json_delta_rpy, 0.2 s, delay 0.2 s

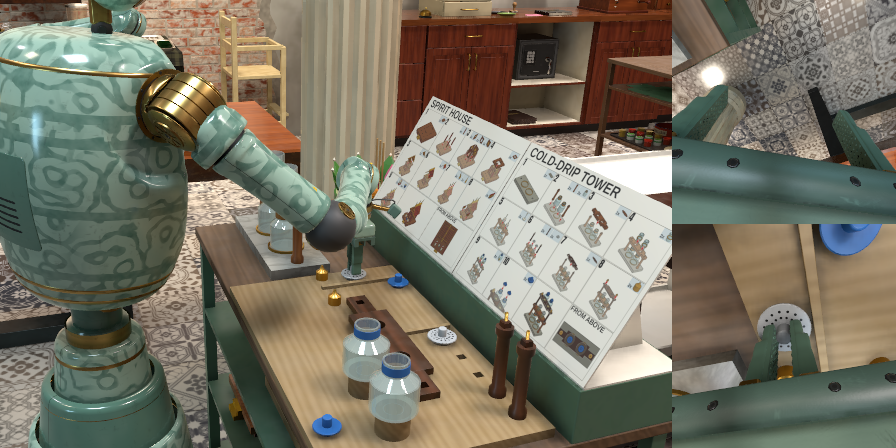R 492 -244 803, 1 1 -100, -47 -88 -1, 14. L 375 397 1064, 0 0 -100, -43 90 0, 110. Base. Camera -686 -1237 1520, 69 62 -37, 67 -74 2

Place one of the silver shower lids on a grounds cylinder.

{"right": {"position": {"x": 1.1, "y": 9.7, "z": 28.8}, "grip": 0.06}}
